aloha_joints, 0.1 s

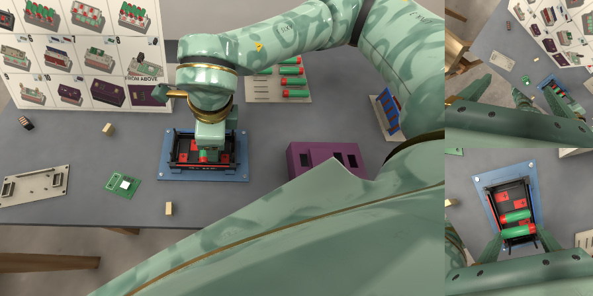R joints 80 38 -87 133 -146 118 -4, 329 -126 68, 6 -3 -100, 86 -50 6, 69. L joints 125 33 -97 86 157 -124 97, 492 174 318, 0 0 -100, 0 -100 0, 110. Torso joints 356. Base. Head -29 62. Camera 116 -31 473, 41 -23 -88, -48 -88 0
[2.178, 0.571, -1.699, 1.503, 2.740, -2.170, 1.700, 1.00, 1.404, 0.655, -1.520, 2.326, -2.554, 2.053, -0.078, 0.63, 0.356, 0.000, 0.000, 0.000, -0.501, 1.083]

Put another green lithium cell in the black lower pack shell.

[2.178, 0.571, -1.699, 1.503, 2.740, -2.170, 1.701, 1.00, 1.403, 0.653, -1.532, 2.332, -2.568, 2.051, -0.077, 0.55, 0.356, 0.000, 0.000, 0.000, -0.501, 1.082]
